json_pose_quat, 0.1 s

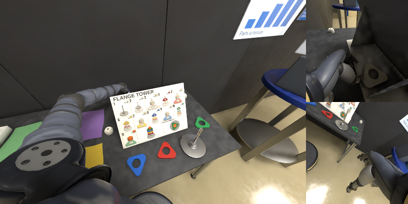R 283 -488 201, 0 0 -100, 77 64 0, 96, tips 15 -12 123, 21 106 124, 4 106 125, -13 107 122, -28 104 102. L 508 347 49, -43 -48 -77, -75 66 0, 28, tips 15 -17 125, 15 -76 125, 6 -44 74, -10 -40 66, -21 -39 59. Base. Head 30 42. Camera 123 42 586, 64 37 -67, 50 -87 0
{"right": {"position": [0.283, -0.488, 0.201], "rotation": [0.003, -0.424, -0.906, 0.000], "gripper": 0.096, "thumb": [0.015, -0.012, 0.123], "index": [0.021, 0.106, 0.124], "middle": [0.004, 0.106, 0.125], "ring": [-0.013, 0.107, 0.122], "little": [-0.028, 0.104, 0.102]}, "left": {"position": [0.508, 0.347, 0.049], "rotation": [0.313, 0.387, -0.856, 0.139], "gripper": 0.028, "thumb": [0.015, -0.017, 0.125], "index": [0.015, -0.076, 0.125], "middle": [0.006, -0.044, 0.074], "ring": [-0.010, -0.040, 0.066], "little": [-0.021, -0.039, 0.059]}, "base": [0.000, 0.000, 0.000], "head": [0.524, 0.732]}

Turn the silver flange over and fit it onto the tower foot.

{"left": {"position": [0.501, 0.333, 0.041], "thumb": [0.014, -0.017, 0.125], "middle": [0.006, -0.044, 0.075], "ring": [-0.010, -0.040, 0.067], "little": [-0.021, -0.039, 0.060]}}
